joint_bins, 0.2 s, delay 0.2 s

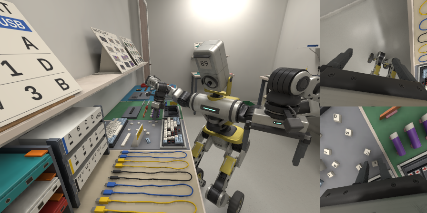R joints 149 67 -122 137 -69 100 127, 287 -281 840, 10 -21 -97, -90 -44 0, 26. L joints 150 55 -126 90 -58 106 -140, 400 340 954, 0 0 -100, 19 -98 0, 110. Torso joints 163. Base. Camera 865 384 1239, -64 -68 -35, -72 69 -4

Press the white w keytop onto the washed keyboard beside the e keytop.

128 128 128 128 128 128 128 60 128 128 128 128 128 128 128 255 128 128 128 128
